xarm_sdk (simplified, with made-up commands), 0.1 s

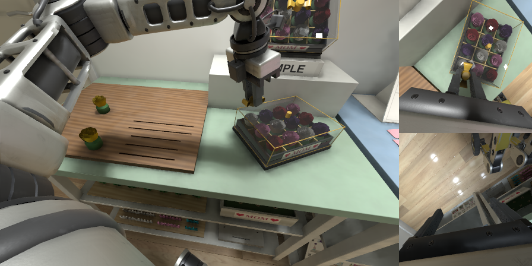R 220 -360 93, 0 0 -100, 0 100 0, 110. L 483 120 135, 28 -18 -94, -54 -84 0, 21. Base. Head 32 42. Camera 110 44 343, 62 39 -68, 53 -85 0
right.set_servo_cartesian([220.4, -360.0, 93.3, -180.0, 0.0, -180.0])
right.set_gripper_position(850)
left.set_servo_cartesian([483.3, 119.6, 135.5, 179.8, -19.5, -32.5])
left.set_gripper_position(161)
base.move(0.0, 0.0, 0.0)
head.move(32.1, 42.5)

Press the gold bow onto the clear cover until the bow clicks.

right.set_servo_cartesian([220.5, -360.0, 93.3, -180.0, 0.0, -180.0])
left.set_servo_cartesian([507.7, 73.7, 132.5, 180.3, -19.7, -37.1])
left.set_gripper_position(2)
